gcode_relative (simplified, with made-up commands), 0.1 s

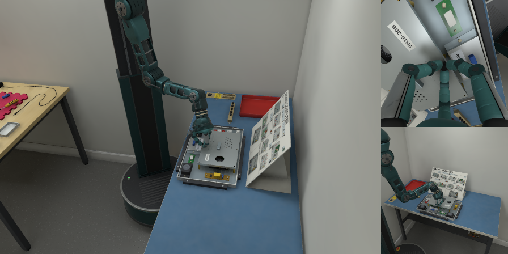R 423 208 70, -1 1 -100, -100 -1 1, 9, tips 0 -13 152, 11 6 152, -11 6 152. Base. Camera 1478 -144 1043, -76 21 -62, 30 95 -5

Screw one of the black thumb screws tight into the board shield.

G91 G1 X-0.3 Y0.4 Z0.2 A-0.1 B0.0 C-12.4 S0.0
M100 (thumb) 0.0 1.0 -0.1
